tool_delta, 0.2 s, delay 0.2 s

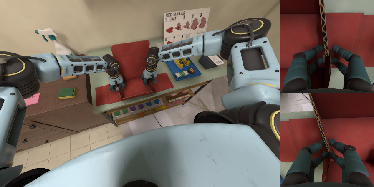R 73 534 388, 0 100 1, -97 0 -26, 0, tips 18 -4 129, 19 8 131, -19 10 129, -19 -3 129. L -135 553 349, 0 100 0, -96 0 -27, 23, tips 19 20 131, 19 -19 131, -19 -20 131, -19 20 131. Base. Head -17 61. Camera 571, 3 87 49, 100 -3 0

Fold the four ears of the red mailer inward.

R498505531500501500500t501513493i500477487m500480490r500518490 L499499500500500500501t500500500i500499500m500499500r500501500 B500500500 E501500
